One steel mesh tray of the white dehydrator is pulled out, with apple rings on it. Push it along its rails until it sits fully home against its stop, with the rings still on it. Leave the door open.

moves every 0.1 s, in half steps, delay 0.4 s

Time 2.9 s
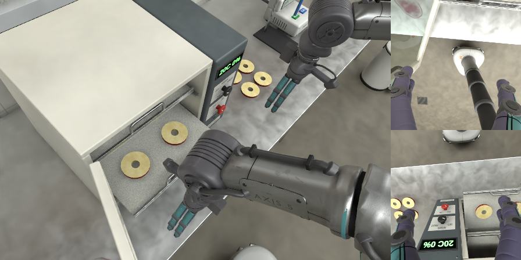C558 R554605334500600500431500427083t500450596i508549597m492549597e607555318 L510617278500600500569500573083t500550596i508451597m492451597e552550251

hold
R500506500 L500506500
R500520500e500518500 L500520500e500518500
R500534500e500536500 L500534500e500536500
R501540498e500544500 L501542498e501544498
R501536498e501542498 L501538498e503542499
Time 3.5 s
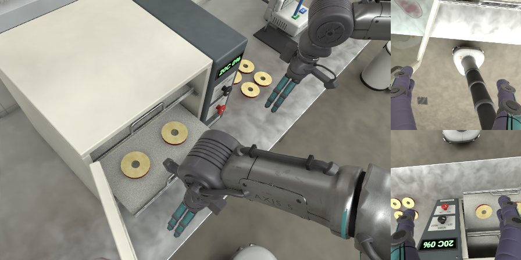C558 R554605334500600500431500427083t500450596i508549597m492549597e607555318 L510617278500600500569500573083t500550596i508451597m492451597e552550251

R500526500e501530498 L500524500e503530499
L500508500
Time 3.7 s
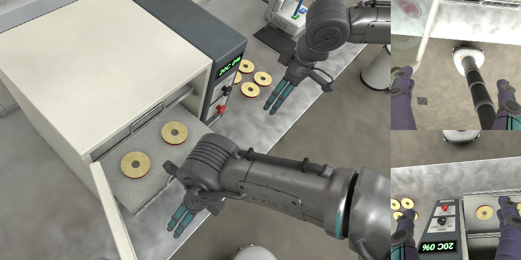C558 R554608334500600500431500427083t500450596i508549597m492549597e607556318 L510620278500600500569500573083t500550596i508451597m492451597e551552251

hold
hold
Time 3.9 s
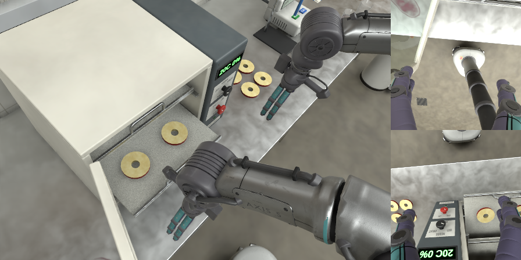C558 R554613334500600500431500427083t500450596i508549597m492549597e607561318 L510625278500600500569500573083t500550596i508451597m492451597e551557251

R503500499
hold
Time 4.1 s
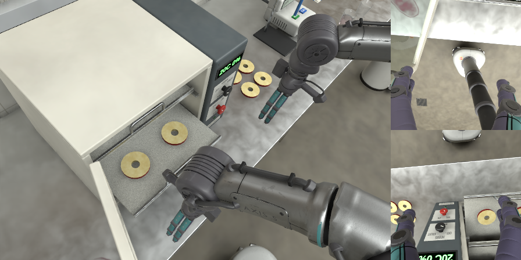C558 R554615334500600500431500427083t500450596i508549597m492549597e607565318 L510627278500600500569500573083t500550596i508451597m492451597e552560251

L502502501502504501500t500497500i500503500m500503500
L500506504506516501500t500494500i500506500m500506500
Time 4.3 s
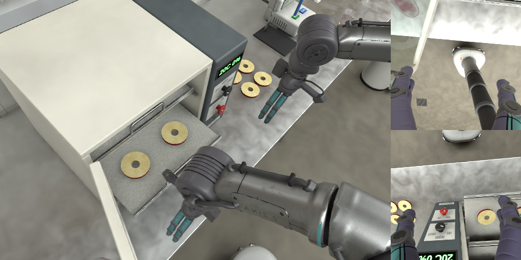C558 R554615334500600500431500427083t500450596i508549597m492549597e607565318 L510627278500600500569500573083t500550596i508451597m492451597e552560251

L498510508510530503500t500491500i500509500m500509500
L499516511514544503500t500489500i500510500m500510500
L498520513518552505500t500490500i500511500m500511500
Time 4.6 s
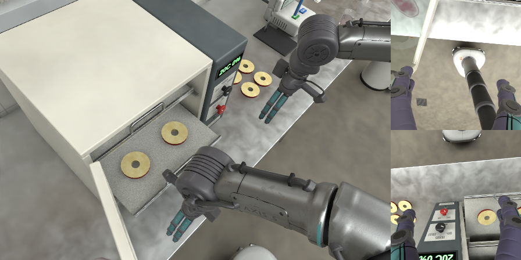C558 R554615334500600500431500427083t500450596i508549597m492549597e607565318 L510627278500600500569500572083t500550596i508451597m492451597e552560251

L500522513520558508500t500492500i500511500m500511500
L500522513521560511500t500494500i500511500m500511500
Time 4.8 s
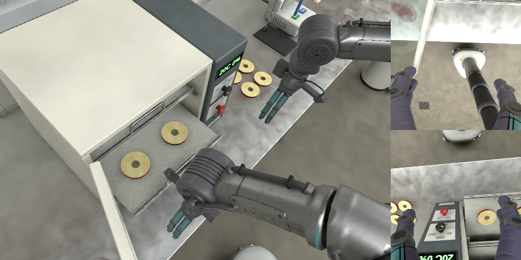C558 R554615334500600500431500427083t500450596i508549597m492549597e607565318 L510628279500600503574499567080t500546596i508455597m492455597e551560250

L502522514525558513500t500495500i500511500m500511500
L502524514526556515500t500495500i500511500m500511500
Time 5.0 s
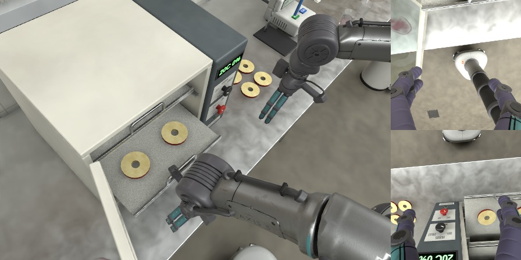C558 R554615334500600500431500427083t500450596i508549597m492549597e607565318 L509630280499600509585496552067t500539596i508461597m492461597e549560248

L503524513525556517500t500494500i500511500m500511500
L505524512526556520500t500492500i500505500m500505500
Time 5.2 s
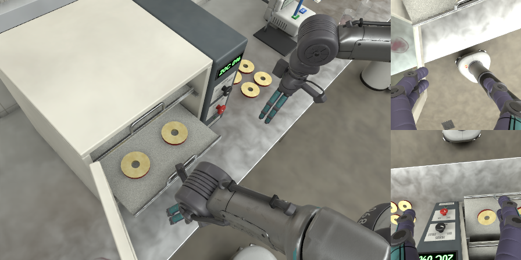C558 R554615334500600500431500427083t500450596i508549597m492549597e607565318 L509632282499599516595496532056t500535596i508468597m492468597e546560244

L505524512526554524500t500492500i500505500m500505500
L504524513527552527500t500491500
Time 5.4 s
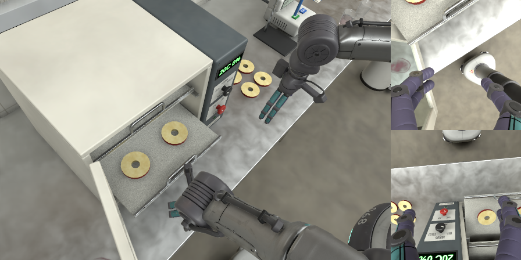C558 R554615334500600500431500427083t500450596i508549597m492549597e607565318 L509635284498597526599499511047t500532596i508474597m492474597e542561240

L505526512527550530500t500495500
L507526513527548532500t500495500
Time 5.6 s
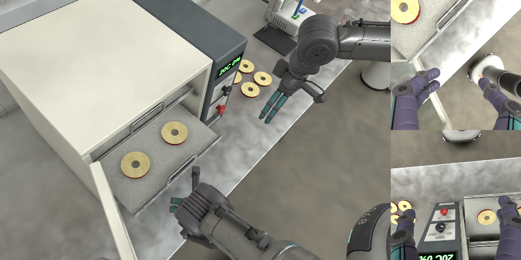C558 R554615334500600500431500427083t500450596i508549597m492549597e607565318 L510637285498594535599505490038t500529596i508480597m492480597e537562236

L507526513527548534500t500495499i500504499m500504499
R500500500 L507526513528546537500t500497500i500501500m500501500
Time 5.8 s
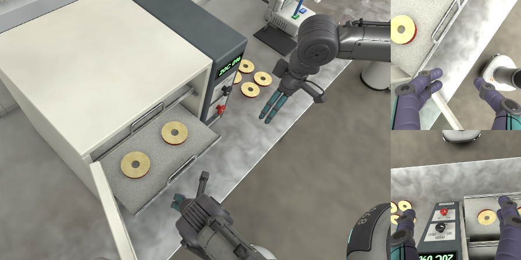C558 R554615334500600500431500427083t500450596i508549597m492549597e607565318 L510640287498589545594517472031t500524596i508481597m492481597e533564232

L507526513526542540500
L510528512525538544500i500499500m500499500
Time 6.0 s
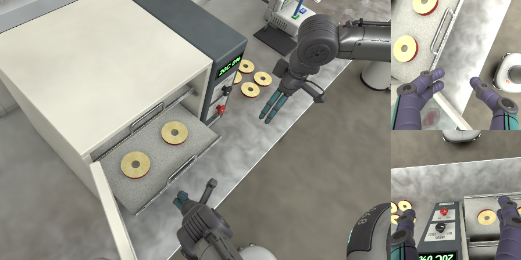C558 R554615334500600500431500427083t500450596i508549597m492549597e607565318 L511643288497584554585531457026t500520597i508483597m492483597e528568228

L511528514526536547500
L511528514524534550500
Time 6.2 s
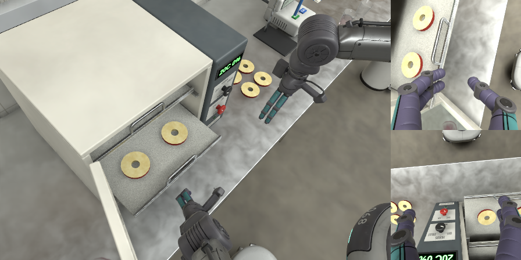C558 R554615334500600500431500427083t500450596i508549597m492549597e607565318 L512646290497577563571546447022t500518596i508484597m492484597e524573225

L509528513521530551500
L511528514517526554500
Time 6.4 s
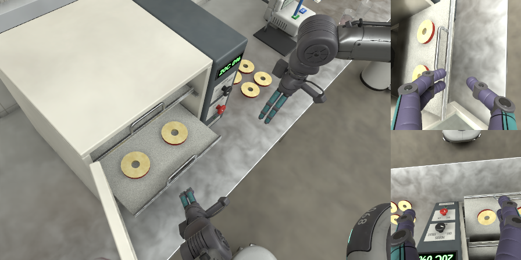C558 R554615334500600500431500427083t500450596i508549597m492549597e607565318 L512648292496570571555561443021t500517596i508484597m492484597e521578223

L511530514516520557500
L510530516512516560500
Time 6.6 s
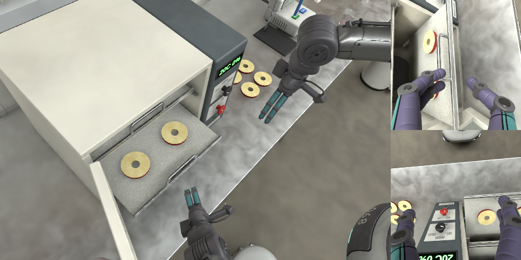C558 R554615334500600500431500427083t500450596i508549597m492549597e607565318 L513651293494562578535575443022t500517596i508484597m492484597e518582223

L509528518507514562500
L509526518501510564500
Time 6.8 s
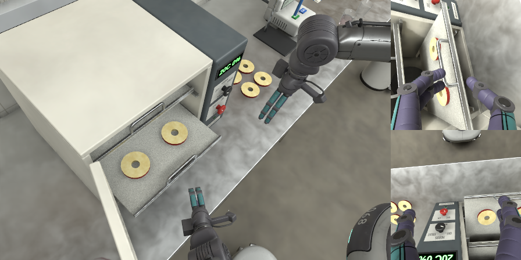C558 R554615334500600500431500427083t500450596i508549597m492549597e607565318 L514654295491555583513583447022t500517596i508484597m492484597e517585225

L507526517495504563500
L506524519489500562500
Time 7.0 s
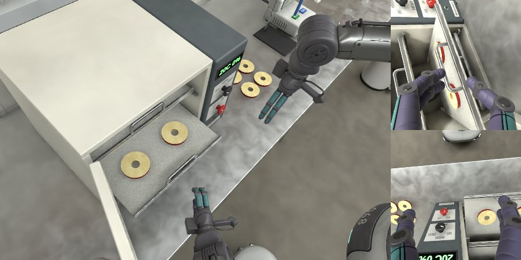C558 R554615334500600500431500427083t500450596i508549597m492549597e607565318 L515658297486548587491587451022t500517596i508484597m492484597e517587232

L504524518481496560500
L504522518473494558500
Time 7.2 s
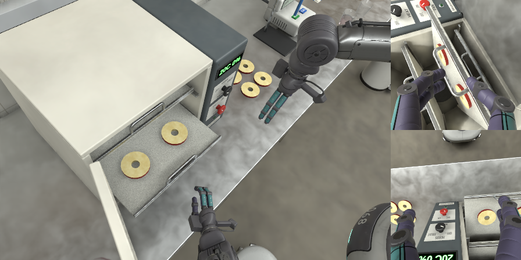C558 R554615334500600500431500427083t500450596i508549597m492549597e607565318 L516661299480542588468583453022t500517596i508484597m492484597e518590240

L502518519466490554500
L500516518462488548500
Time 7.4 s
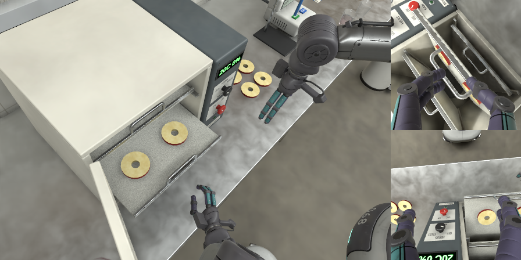C558 R554615334500600500431500427083t500450596i508549597m492549597e607565318 L517663301471539588450572452022t500517596i508484597m492484597e520593248

L501514516461490541500
L500512513466490532500e542500533
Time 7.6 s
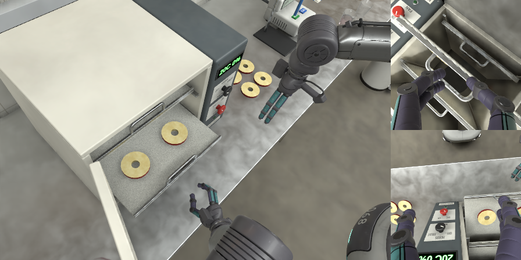C558 R554615334500600500431500427083t500450596i508549597m492549597e607565318 L517666302461538584437555446022t500517596i508484597m492484597e524595256

L497508510473492522500e520502514
L497506505482494513500e506504505
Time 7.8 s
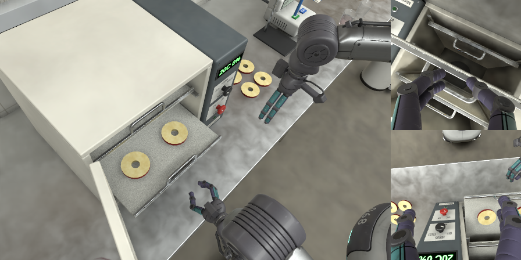C558 R554615334500600500431500427083t500450596i508549597m492549597e607565318 L517668304450541577430534437022t500517596i508484597m492484597e530596263

L499502502
L502500501497500501500
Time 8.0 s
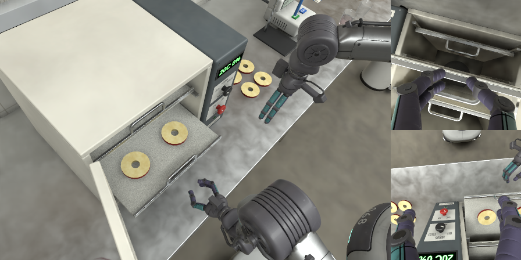C558 R554615334500600500431500427083t500450596i508549597m492549597e607565318 L517670306442543569429514431022t500517596i508484597m492484597e536596269

hold
hold
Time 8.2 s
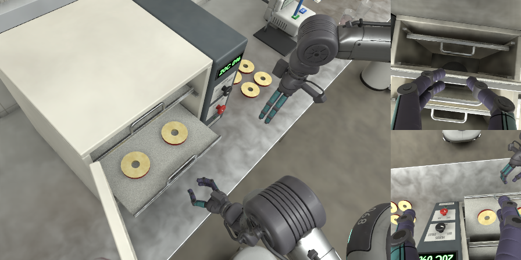C558 R554615334500600500431500427083t500450596i508549597m492549597e607565318 L516670307437545563430503429022t500517596i508484597m492484597e538596271

L494500508
L486500520
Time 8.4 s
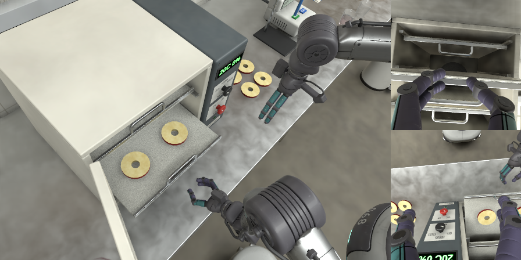C558 R554615334500600500431500427083t500450596i508549597m492549597e607565318 L516671307436545562430500428022t500517596i508484597m492484597e539597271

L477500527
L474500529
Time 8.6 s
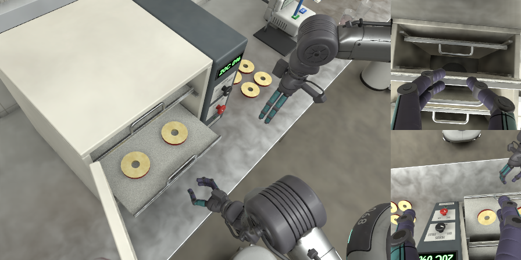C558 R554615334500600500431500427083t500450596i508549597m492549597e607565318 L517671307436546562430500428022t500517596i508484597m492484597e539596271

L476500526
L477500522
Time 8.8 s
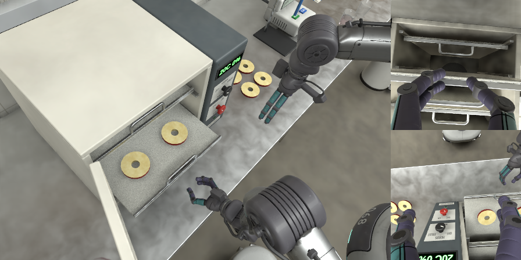C558 R554615334500600500431500427083t500450596i508549597m492549597e607565318 L515671308436545562430500428022t500517596i508484597m492484597e539597271

L471498526
L462498535
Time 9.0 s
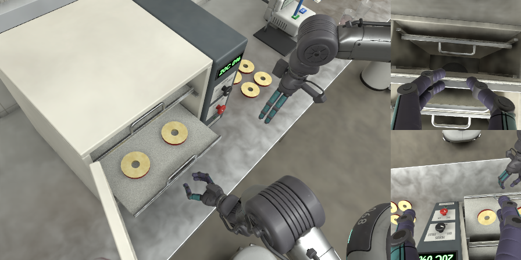C558 R554615334500600500431500427083t500450596i508549597m492549597e607565318 L513671312436545562430500428022t500517596i508484597m492484597e539597271

L453500543
L448500550
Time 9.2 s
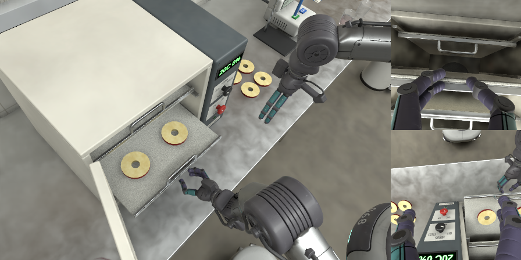C558 R554615334500600500431500427083t500450596i508549597m492549597e607565318 L510671314436546562430500428022t500517596i508484597m492484597e539598271

L444500552
L447500551
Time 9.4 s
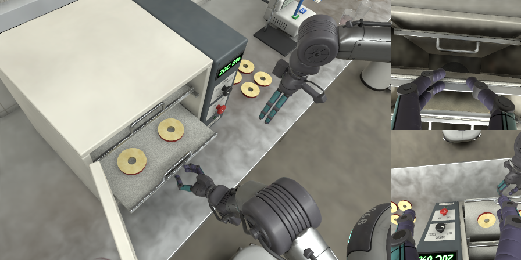C558 R554615334500600500431500427083t500450596i508549597m492549597e607565318 L507671317436545562430500428022t500517596i508484597m492484597e538599271

L454498542m500499501
L465498534
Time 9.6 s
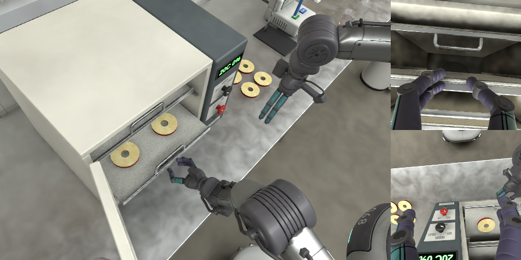C558 R554615334500600500431500427083t500450596i508549597m492549597e607565318 L502671322436545562430500428022t500517596i508484597m492484596e538601272

L477498524
L486498515m500499500
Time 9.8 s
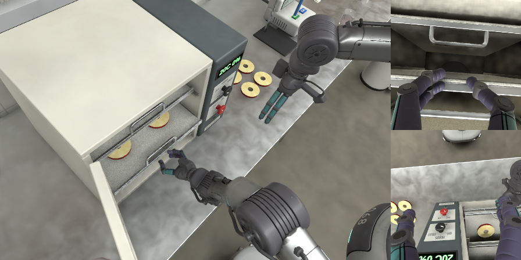C558 R554615334500600500431500427083t500450596i508549597m492549597e607565318 L496671328436546562430500428022t500517596i508484597m492484596e537605272

L488498510
L491498509
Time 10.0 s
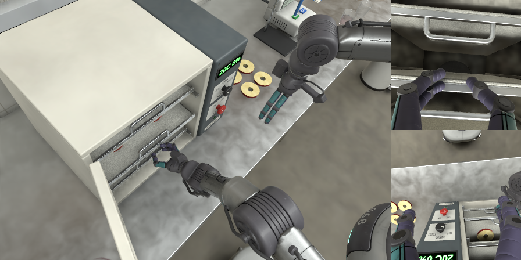C558 R554615334500600500431500427083t500450596i508549597m492549597e607565318 L491671332436546562430500428022t500517596i508484597m492484597e537610272

hold
hold
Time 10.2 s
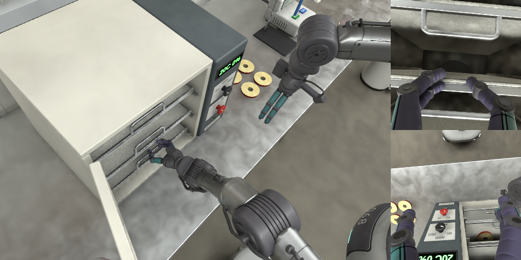C558 R554615334500600500431500427083t500450596i508549597m492549597e607565318 L489671334436546562430500428022t500517596i508484597m492484597e538614272

Lm500497503
hold
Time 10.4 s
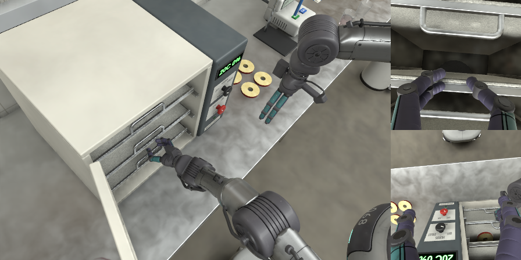C558 R554615334500600500431500427083t500450596i508549597m492549597e607565318 L488671335437546562430500429022t500517596i508484597m492484596e538616272

L491496500t500502500i500498500m500494504
L503496490t500505499i500495500m500489503
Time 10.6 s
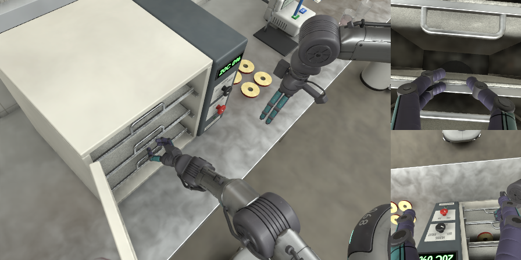C558 R554615334500600500431500427083t500450596i508549597m492549597e607565318 L488671336437546562430500429021t500517596i508484597m492485595e539617272

L517494475t500508500i500492500m500484503e488456496
Re499500502 L540490462t500511500i500489500m500484500e489436495
L555478450t500512500i500488500
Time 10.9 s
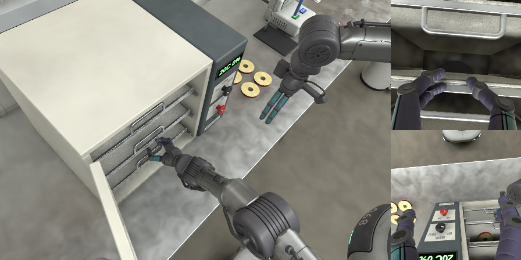C558 R554615334500600500431500427083t500450596i508549597m492549597e607565318 L489671336437546563430500429021t500517596i508484597m492486595e539617272

L563466442t500512500i500488500m500492499
L564458441t500512500i500488500m500492499
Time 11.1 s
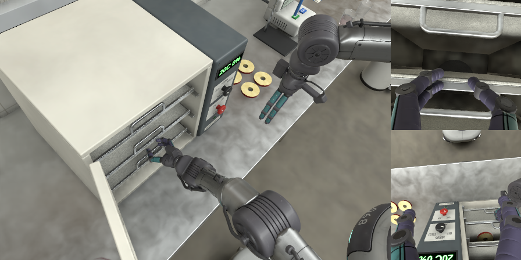C558 R554615334500600500431500427083t500450596i508549597m492549597e607565318 L489671334436545562430500429028t500520596i508481597m492480598e538615272

L560452443t500512500i500488500m500491500
L553450449t500512500i500488500m500489500e515432483
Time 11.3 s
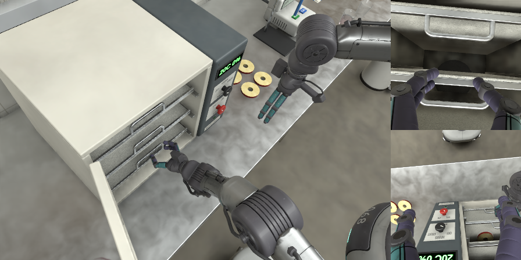C558 R554615334500600500431500427083t500450596i508549597m492549597e607565318 L494670330436546562430500428042t500526596i508475597m492470598e537609272

L541458460t500512500i500488500m500488500e511448483
L527470473
